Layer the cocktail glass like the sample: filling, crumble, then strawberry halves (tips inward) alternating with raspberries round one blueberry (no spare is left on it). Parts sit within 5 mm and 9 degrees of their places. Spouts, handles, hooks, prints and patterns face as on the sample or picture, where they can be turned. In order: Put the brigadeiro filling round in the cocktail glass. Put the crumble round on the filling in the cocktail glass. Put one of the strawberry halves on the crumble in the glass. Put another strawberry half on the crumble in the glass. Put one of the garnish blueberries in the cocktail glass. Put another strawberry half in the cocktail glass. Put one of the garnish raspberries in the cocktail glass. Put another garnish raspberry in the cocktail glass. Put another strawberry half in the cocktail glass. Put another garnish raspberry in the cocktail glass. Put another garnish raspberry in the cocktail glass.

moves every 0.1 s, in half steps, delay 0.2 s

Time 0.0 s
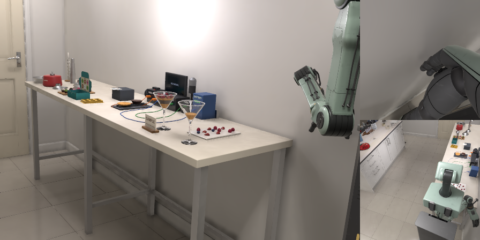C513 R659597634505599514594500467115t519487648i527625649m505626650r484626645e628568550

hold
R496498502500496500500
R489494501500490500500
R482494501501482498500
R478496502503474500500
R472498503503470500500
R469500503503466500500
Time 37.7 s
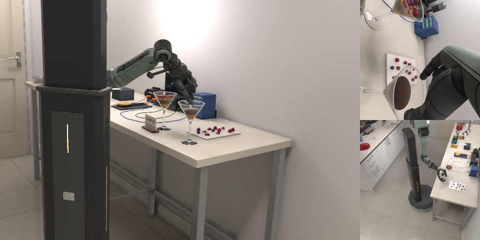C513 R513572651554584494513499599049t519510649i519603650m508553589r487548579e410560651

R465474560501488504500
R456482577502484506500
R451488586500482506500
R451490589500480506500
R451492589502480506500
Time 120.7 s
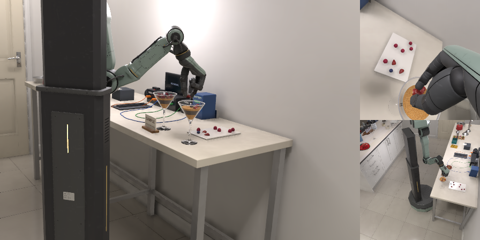C513 R511570657486599494590515540004t519540649i521572650m508553588r487548578e424559649

hold
hold
R501514499
R500526500
R500526500
R501520501501500499500i500499500
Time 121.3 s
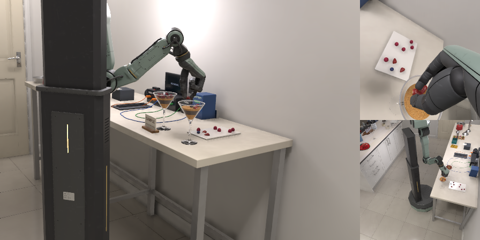C513 R511572657486599493590515540004t519540649i521572650m508553588r487548578e423559649

R500512500t500501500
R500504500t500499500i500501500
hold
Rt500499500i500501500
Rt500498500i500502500
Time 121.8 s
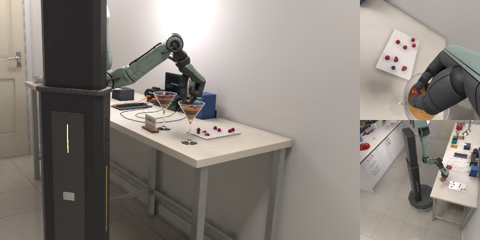C513 R511576657486599494590515540004t519539649i521572650m508553588r487548578e420559650

hold
Rm500500501r500500501
hold
Rm500500501r500500502
Ri499501500
Rm500500501
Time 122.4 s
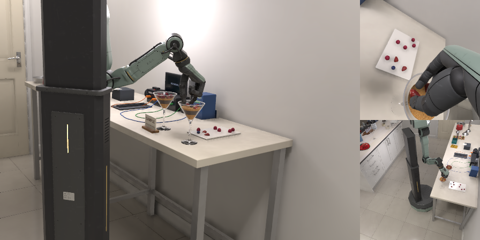C513 R511576657486599494590515540008t519537649i521575650m508553589r487548579e420559650

Ri500501500
R500498500
R500488500
R500474500t500498500i499501500
R507460507t500497500i499503500
R517454517499500499500
R542472538498498494500
R563498559496498493500
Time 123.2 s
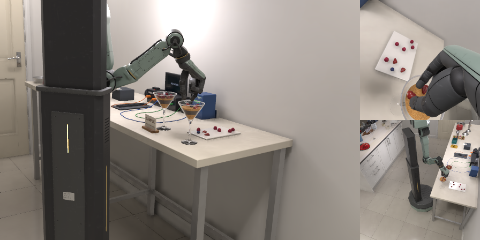C513 R511571658486599494590515540010t519535649i521576650m508553590r487548580e423559649

R571522568492498488500
R571536568487498485500
R566550565481500482500
R560560562477502480500
R555568558476500479500
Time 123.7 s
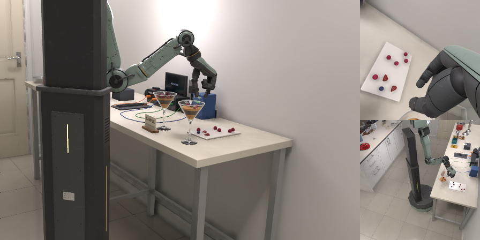C513 R528571672494599487591510541013t519534649i520578650m508553590r487548580e433557653

R553572557480498480500
R551576557487496482500
R548576557495494486500
R541574552499492490500
R534570544503492492500
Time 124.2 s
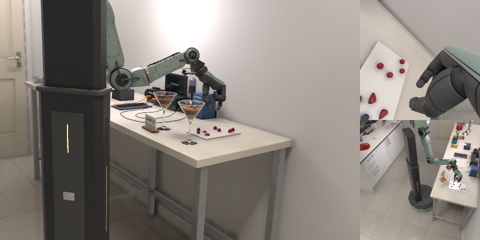C513 R544589687510594468592504539013t519534649i520578650m508553590r487548580e435556660

R518564529504494496500
R508552512503496497500
R503530503
R499512499
hold
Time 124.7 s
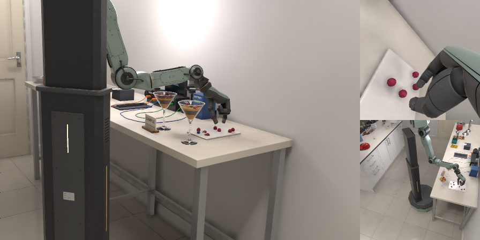C513 R552607697516594469590499544013t519534649i520578650m508553590r487548580e439555663

hold
R500514500
R499528501
R499530501
R499524501
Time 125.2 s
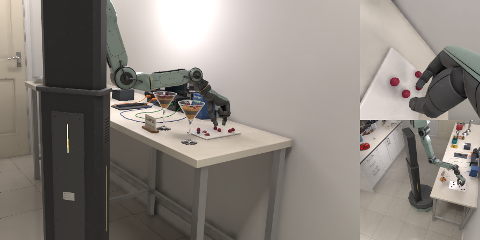C513 R552610697516594470590499544013t519534649i520578650m508553590r487548580e438555662

R500514500
hold
hold
Rt500504500i500499500
Rt501507500i501495500
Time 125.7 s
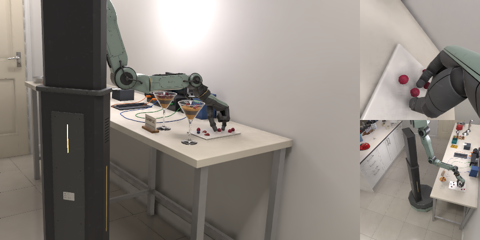C513 R552615697516594470590499544013t519534649i520578650m508553590r487548580e438555662

hold
Rt500506500i500495500
Rt500505500i500495500
Rt500501499i500499499
Ri500499499m500500499r500500499
R500496500m500500498
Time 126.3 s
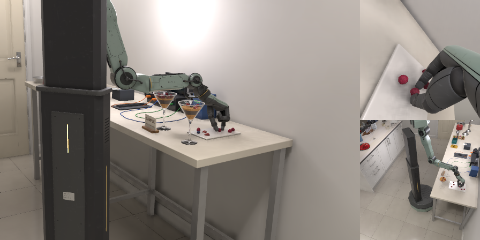C513 R552615697517594470590498544003t519541649i521573651m508553590r487548580e438555662

R500488500r500500498
R500480500
R499476499
R500474500
R500474500
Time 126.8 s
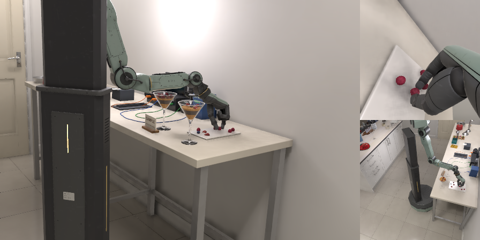C513 R552613697517594470590498544004t520541648i521573650m508553588r487548578e438555662

R500482500
R500494500
hold
hold
R499484499
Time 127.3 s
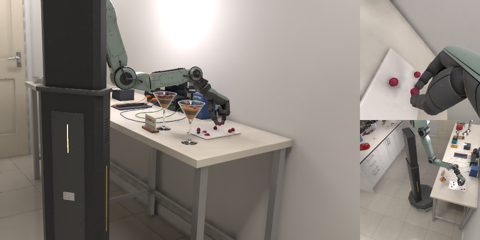C513 R551607697517594470590498544004t520541648i521573650m508553588r487548578e438555662

R496466496500502500500
R490454485500508500500
R480450475500514500500
R472444463500518500500
R467438457499522501500
